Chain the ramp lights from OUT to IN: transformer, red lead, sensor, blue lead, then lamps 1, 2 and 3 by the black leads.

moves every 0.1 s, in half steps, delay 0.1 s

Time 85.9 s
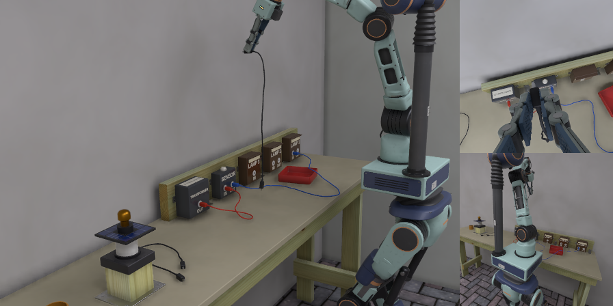C515 R517526720458586528555500583013e620510681

hold
hold
hold
R512498532
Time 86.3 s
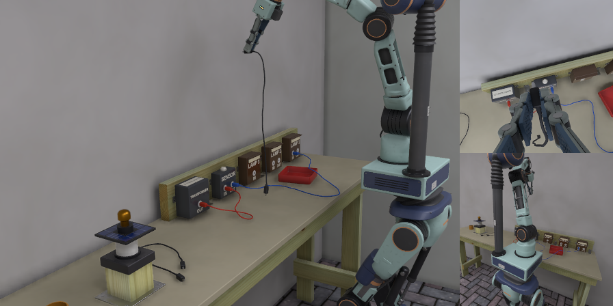C515 R517526720458586528555500583013e620510681

R524498566
R536498591
R540498596
R543498598
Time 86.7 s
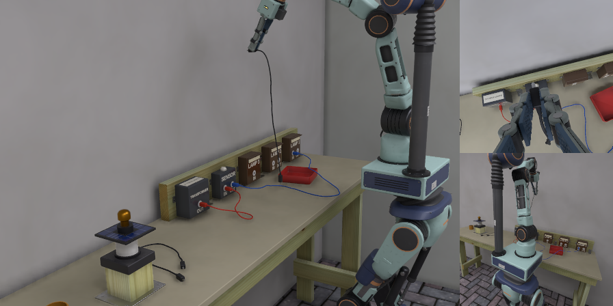C515 R524526737458586528555500584013e625507688

R545498602
R549500600e512496525
R552502596
R553502595
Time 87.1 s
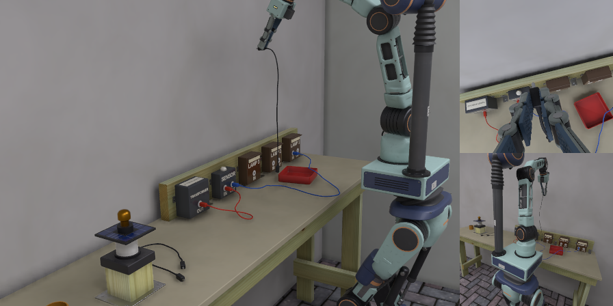C515 R535526758458586528555500584013e628506694

R554502593
R557504595
R559506592
R563508590
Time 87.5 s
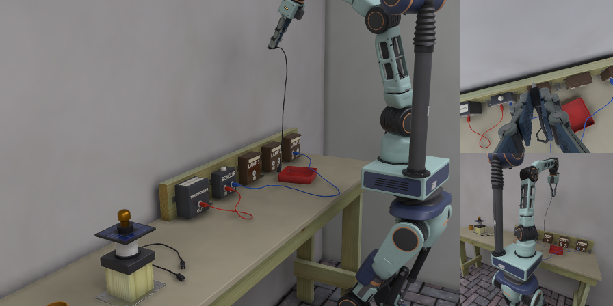C515 R547527778458586528555500584013e628506700

R566508589
R568508586e472506525
R568510583e470508531
R571510581501502498500
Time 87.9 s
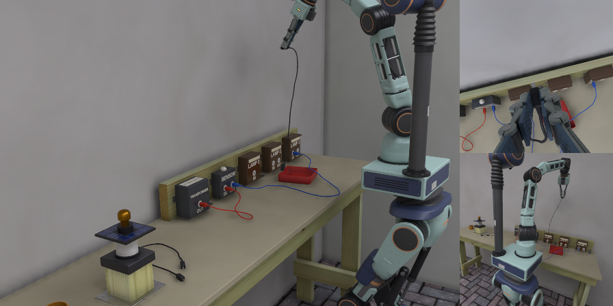C515 R560528795458586528555500584013e625507704

R577512579
R579512576
R580516574
R581518573500500500500
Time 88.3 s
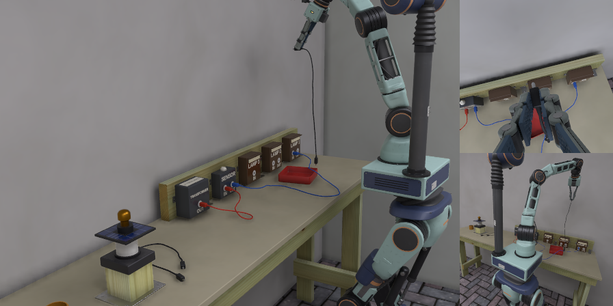C515 R577531811458586528555500583013e622509713

R580522572
R580530572e495520562
R576540569e496522560
R571550566e503520557
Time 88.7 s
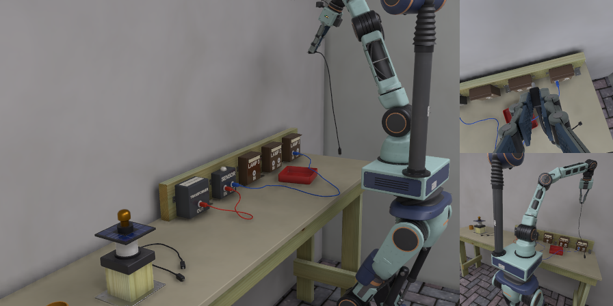C515 R596538828458586528555500583013e622514729

R563554561e506518549
R538536537e502510530
R511512512e501502510
hold
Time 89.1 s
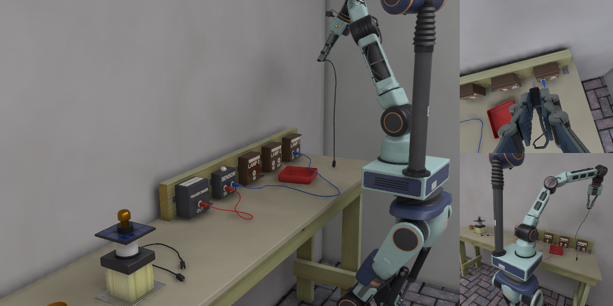C515 R605545837458586528555500583013e623516736

hold
hold
hold
R519534522
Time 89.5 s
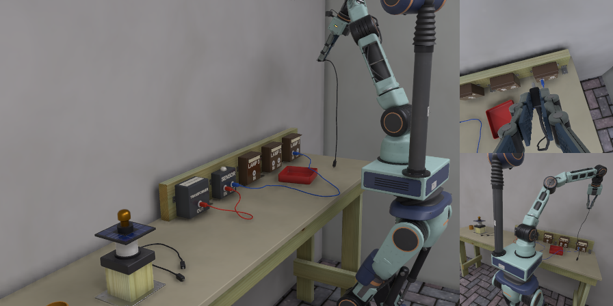C515 R605545837458586528555499583013e622516736

R536572543
R536596550497500501500
R526596541
R513600530e482518520
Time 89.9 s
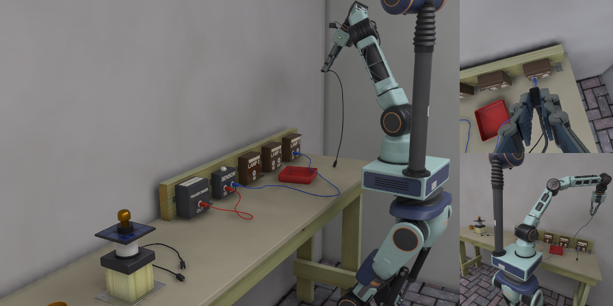C515 R611561845458586527555501583013e623519741

R503602524e477516513
R495608518e477516513
R490604515e478518512
R485604509e476520511
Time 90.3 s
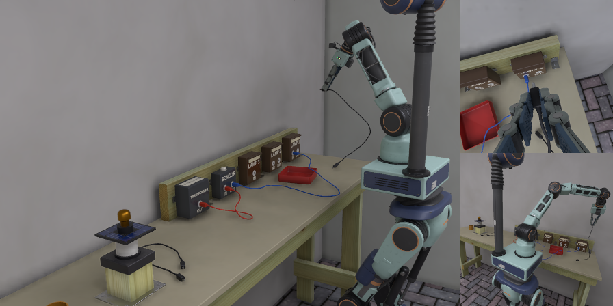C515 R611586850458587527555500583013e618524747

R481606507e477520513
R480606506e477522516
R481604507e478528519
R478604507e477532523
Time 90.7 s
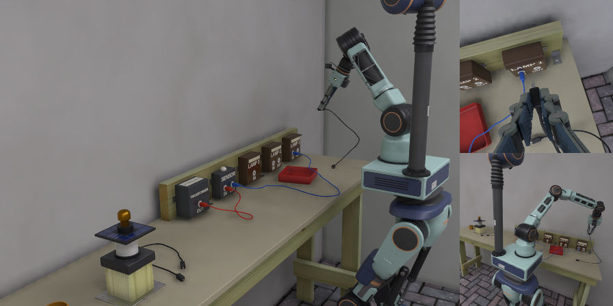C515 R606610852458587527555500583013e613530751

R477604509e480536527
R477604509e481538528
R477604509e481544528
R476604511e482548531
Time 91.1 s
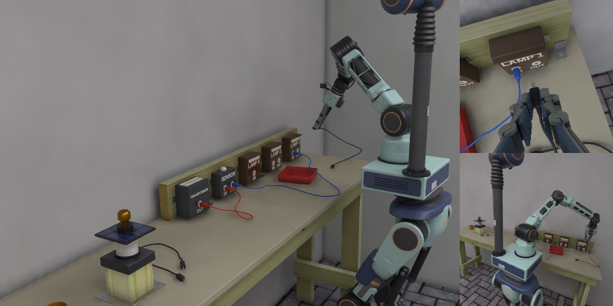C515 R601633854458587527555500583013e609539757

R473602511e484550532
R475590512e486548529
R478572512e487542523
R482550510e492532516
